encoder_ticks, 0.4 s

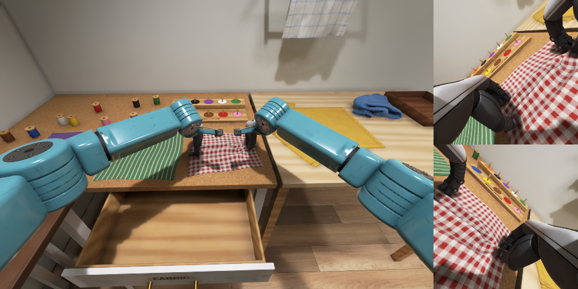R joints 83 16 -67 61 40 -65 42, 718 -120 814, 1 0 -100, 100 4 1, 0, tips 17 43 121, 21 58 124, 4 59 124. L joints 91 10 -85 59 47 -64 59, 708 67 815, 0 0 -100, -100 -4 0, 36, tips 15 -22 125, 21 -73 125, 4 -73 125. Torso joints 198. Base. Head 0 40. Camera 201 0 1260, 76 0 -64, 0 -100 0
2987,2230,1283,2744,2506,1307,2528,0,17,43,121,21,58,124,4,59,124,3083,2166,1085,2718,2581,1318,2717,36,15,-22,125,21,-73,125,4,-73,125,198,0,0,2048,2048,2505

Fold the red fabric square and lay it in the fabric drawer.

2986,2230,1283,2742,2506,1307,2528,0,19,62,112,20,40,117,4,51,121,3081,2165,1084,2714,2584,1318,2714,28,15,-30,125,21,-72,125,4,-71,126,197,0,0,2048,2049,2505
